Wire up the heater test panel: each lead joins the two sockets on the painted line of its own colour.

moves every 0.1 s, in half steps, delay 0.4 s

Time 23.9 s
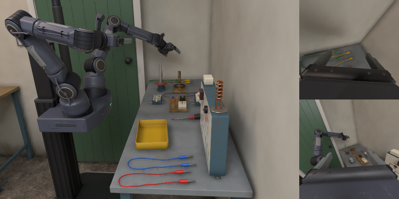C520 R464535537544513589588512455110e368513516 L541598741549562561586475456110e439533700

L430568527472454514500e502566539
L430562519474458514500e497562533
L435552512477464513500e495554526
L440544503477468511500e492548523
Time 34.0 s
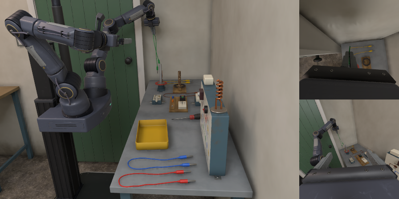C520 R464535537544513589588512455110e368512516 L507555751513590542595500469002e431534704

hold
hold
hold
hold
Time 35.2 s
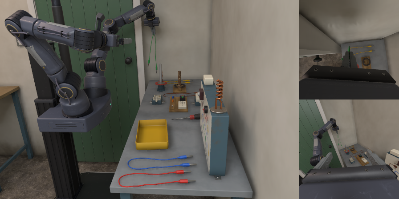C520 R464535537544513589588512455110e368512516 L507555751513590542595500469002e431534704

hold
hold
hold
hold
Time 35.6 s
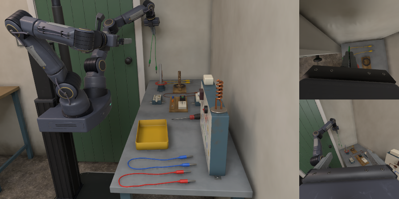C520 R464535537544513589588512455110e368512516 L507555751513590542595500469002e431534704

hold
hold
hold
hold
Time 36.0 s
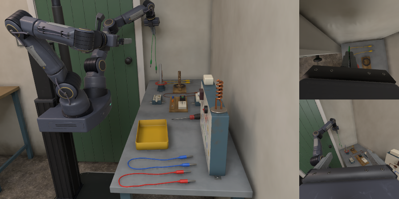C520 R464535537544513589588512455110e368512516 L507555751513590542595500469002e431534704

hold
hold
hold
hold
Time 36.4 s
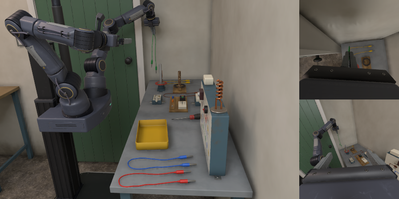C520 R464535537544513589588512455110e368512516 L507555751513590542595500469002e431534704

hold
hold
hold
hold
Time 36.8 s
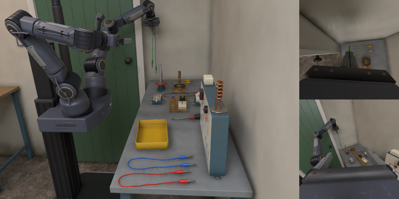C520 R464535537544513589588512455110e368512516 L507555751513590542595500469002e431534704

hold
hold
hold
hold
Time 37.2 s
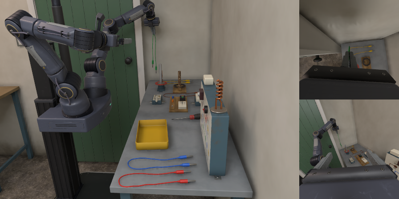C520 R464535537544513589588512455110e368512516 L507555751513590542595500469002e431534704

hold
hold
B500495500
B500485501
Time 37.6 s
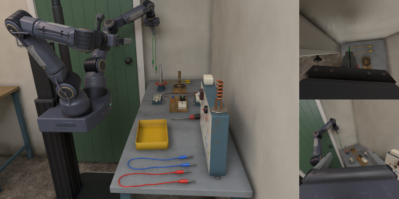C520 R464535537544513589588512455110e368512516 L507555751513590542595500469002e431534704

B501474501
B501463502
B501453502
B501446503
B502441503
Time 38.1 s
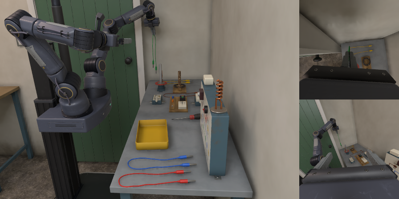C520 R463534534543513589589512455110e367512510 L506556748513590542595500469002e430533698

L497500501 B502437503
B502434503
B502435503
B502436503
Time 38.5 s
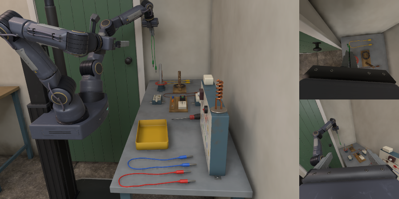C520 R461535512543513589589512456110e366512488 L503555727513590542595500470002e427533676

B501441503
B501446502
B501454502
B501464502
